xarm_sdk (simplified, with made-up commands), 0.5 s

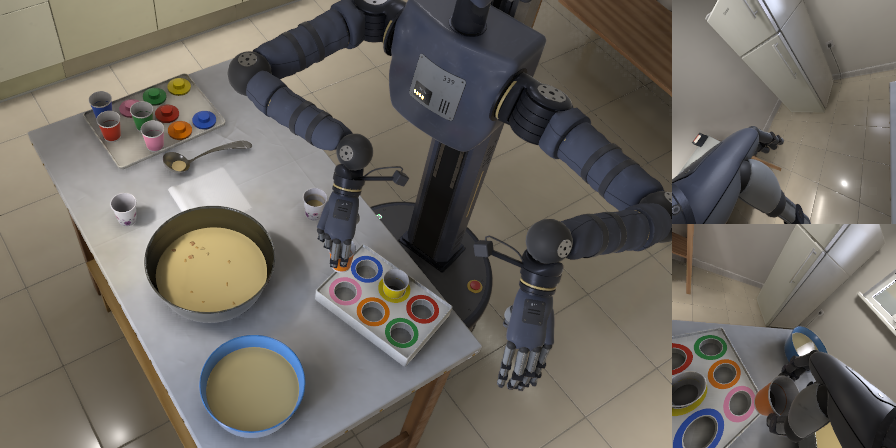R 489 64 183, 0 -1 -100, 88 47 0, 46, tips 15 16 125, 24 77 125, 6 77 125, -10 41 59, -22 41 54. L 540 471 337, 0 0 -100, -85 -52 0, 96, tips 15 12 123, 21 -106 124, 4 -106 125, -13 -107 122, -28 -104 102. Base. Camera 1257 581 1522, -49 -34 -80, -66 75 8
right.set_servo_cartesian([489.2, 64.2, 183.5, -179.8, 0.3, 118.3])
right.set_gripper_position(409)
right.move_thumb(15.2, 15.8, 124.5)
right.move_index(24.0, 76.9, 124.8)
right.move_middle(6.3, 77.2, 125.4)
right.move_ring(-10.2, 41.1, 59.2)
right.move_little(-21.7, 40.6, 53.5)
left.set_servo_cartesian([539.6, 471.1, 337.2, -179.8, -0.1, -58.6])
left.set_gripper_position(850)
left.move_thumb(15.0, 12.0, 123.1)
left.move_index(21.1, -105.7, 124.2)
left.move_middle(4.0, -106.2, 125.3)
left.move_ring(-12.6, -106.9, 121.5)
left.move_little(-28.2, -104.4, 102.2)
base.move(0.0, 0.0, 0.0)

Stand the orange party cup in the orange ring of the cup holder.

right.set_servo_cartesian([480.9, 157.5, 172.1, -180.0, 0.1, 119.6])
right.set_gripper_position(278)
right.move_thumb(15.7, 20.9, 124.2)
right.move_index(23.8, 75.5, 125.0)
right.move_middle(6.2, 74.6, 124.3)
right.move_ring(-10.5, 41.4, 59.5)
right.move_little(-21.2, 40.5, 53.8)
left.set_servo_cartesian([539.7, 471.2, 337.5, -179.8, -0.1, -58.6])
base.move(0.1, 0.0, 0.0)
